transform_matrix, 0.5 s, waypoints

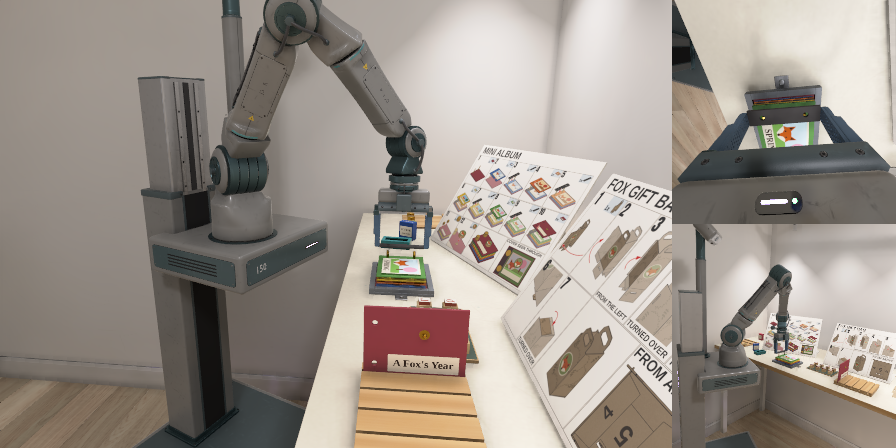R 419 132 71, 2 -7 -100, 92 40 -1, 99. Base. Camera 791 -773 370, -50 83 -26, 86 52 0
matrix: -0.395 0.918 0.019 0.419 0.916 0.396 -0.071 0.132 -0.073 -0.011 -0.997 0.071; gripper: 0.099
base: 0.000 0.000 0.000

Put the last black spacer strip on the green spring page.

matrix: -0.395 0.918 0.021 0.421 0.916 0.395 -0.074 0.126 -0.077 -0.010 -0.997 0.065; gripper: 0.090
